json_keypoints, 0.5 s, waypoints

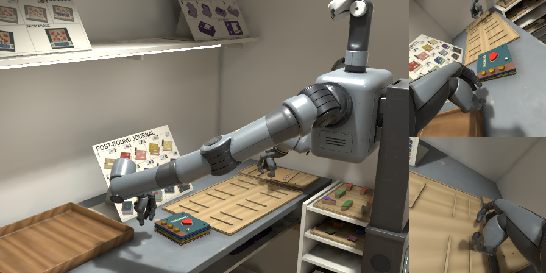R 469 -349 73, 3 1 -100, 83 -56 2, 12, tips 17 27 108, 26 66 109, 6 44 75, -13 40 67. L 602 309 89, -1 0 -100, -17 98 0, 29, tips 17 -24 124, 26 -70 125, 6 -70 124, -13 -40 67. Base. Camera -353 1505 806, 50 -82 -27, -85 -53 3
{"right": {"points": [465.7, -349.7, 193.3, 455.6, -339.9, 73.1, 481.8, -357.5, 73.6], "thumb": [17.3, 26.9, 107.9], "index": [25.7, 66.2, 109.1], "middle": [5.6, 43.7, 75.1], "ring": [-13.1, 40.4, 66.8]}, "left": {"points": [602.6, 308.8, 208.8, 597.7, 333.2, 88.9, 606.2, 284.6, 88.8], "thumb": [16.5, -23.9, 123.6], "index": [25.6, -69.7, 124.8], "middle": [5.6, -70.0, 124.5], "ring": [-13.1, -40.3, 66.9]}, "base": [0.0, 0.0, 0.000]}

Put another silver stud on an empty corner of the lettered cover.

{"right": {"points": [442.7, -538.1, 174.9, 436.2, -527.3, 54.4, 455.7, -553.0, 55.4], "thumb": [17.4, 26.7, 107.9], "index": [25.8, 66.4, 109.0], "middle": [5.6, 43.7, 75.2], "ring": [-13.1, 40.4, 66.3]}, "left": {"points": [602.8, 308.9, 208.6, 597.8, 333.5, 88.7, 606.4, 284.7, 88.6], "thumb": [16.6, -24.0, 123.7], "index": [26.1, -70.3, 124.8], "middle": [5.6, -70.3, 125.1], "ring": [-13.3, -40.0, 66.3]}, "base": [0.1, 0.0, 0.000]}
